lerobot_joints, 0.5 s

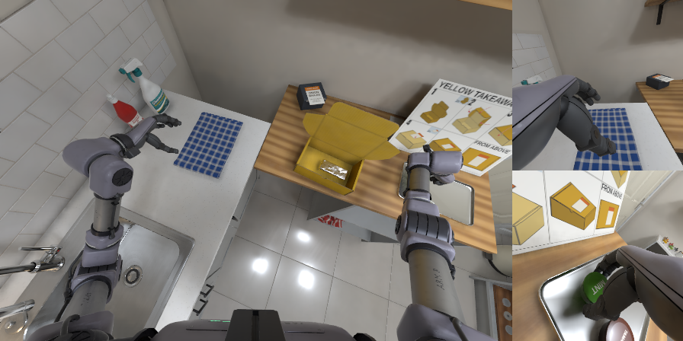R joints 38 36 31 -8 -60 70, 482 -738 22, -1 0 -100, 4 -100 0, 55, tips 15 11 124, 24 82 126, 5 80 126, -11 40 66, -27 37 59. L joints 9 36 129 46 -71 38, 519 274 259, 22 -50 -84, -97 -5 -23, 80, tips 15 0 125, 25 -94 125, 5 -94 125, -15 -94 122, -38 -94 107. Torso joints 652. Base. Head 1 69. Camera 216 1 744, 36 1 -93, 2 -100 0
{"right_j1.pos": 38.3, "right_j2.pos": 35.6, "right_j3.pos": 31.0, "right_j4.pos": -7.8, "right_j5.pos": -59.9, "right_j6.pos": 70.4, "right_grip.pos": 57, "right_thumb_x.pos": 15.0, "right_thumb_y.pos": 11.1, "right_thumb_z.pos": 124.5, "right_index_x.pos": 23.7, "right_index_y.pos": 82.0, "right_index_z.pos": 125.5, "right_middle_x.pos": 5.0, "right_middle_y.pos": 79.5, "right_middle_z.pos": 125.6, "right_ring_x.pos": -11.3, "right_ring_y.pos": 40.4, "right_ring_z.pos": 66.0, "right_little_x.pos": -27.0, "right_little_y.pos": 37.5, "right_little_z.pos": 59.4, "left_j1.pos": 9.2, "left_j2.pos": 36.3, "left_j3.pos": 129.2, "left_j4.pos": 46.4, "left_j5.pos": -70.9, "left_j6.pos": 38.2, "left_grip.pos": 83, "left_thumb_x.pos": 15.0, "left_thumb_y.pos": 0.4, "left_thumb_z.pos": 124.5, "left_index_x.pos": 24.8, "left_index_y.pos": -94.1, "left_index_z.pos": 125.3, "left_middle_x.pos": 5.0, "left_middle_y.pos": -94.1, "left_middle_z.pos": 125.2, "left_ring_x.pos": -15.0, "left_ring_y.pos": -94.3, "left_ring_z.pos": 121.7, "left_little_x.pos": -37.9, "left_little_y.pos": -93.6, "left_little_z.pos": 107.4, "t1.pos": 652.1, "forward.pos": 0.0, "left.pos": 0.0, "turn_left.pos": 0.0, "pan.pos": 1.1, "tilt.pos": 68.8}

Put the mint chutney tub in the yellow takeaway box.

{"right_j1.pos": 38.3, "right_j2.pos": 35.6, "right_j3.pos": 31.0, "right_j4.pos": -7.8, "right_j5.pos": -59.9, "right_j6.pos": 70.4, "right_grip.pos": 36, "right_thumb_x.pos": 15.0, "right_thumb_y.pos": 19.2, "right_thumb_z.pos": 123.6, "right_index_x.pos": 23.2, "right_index_y.pos": 75.1, "right_index_z.pos": 124.7, "right_middle_x.pos": 5.0, "right_middle_y.pos": 73.2, "right_middle_z.pos": 124.6, "right_ring_x.pos": -11.3, "right_ring_y.pos": 40.4, "right_ring_z.pos": 65.0, "right_little_x.pos": -27.0, "right_little_y.pos": 37.5, "right_little_z.pos": 58.4, "left_j1.pos": 9.2, "left_j2.pos": 36.3, "left_j3.pos": 129.2, "left_j4.pos": 46.4, "left_j5.pos": -70.9, "left_j6.pos": 38.2, "left_grip.pos": 83, "left_thumb_x.pos": 15.1, "left_thumb_y.pos": 0.7, "left_thumb_z.pos": 124.5, "left_index_x.pos": 25.0, "left_index_y.pos": -94.1, "left_index_z.pos": 125.3, "left_middle_x.pos": 5.0, "left_middle_y.pos": -94.2, "left_middle_z.pos": 125.2, "left_ring_x.pos": -15.3, "left_ring_y.pos": -94.1, "left_ring_z.pos": 121.7, "left_little_x.pos": -38.3, "left_little_y.pos": -93.5, "left_little_z.pos": 107.6, "t1.pos": 652.1, "forward.pos": 0.1, "left.pos": 0.0, "turn_left.pos": 0.0, "pan.pos": 1.1, "tilt.pos": 68.8}
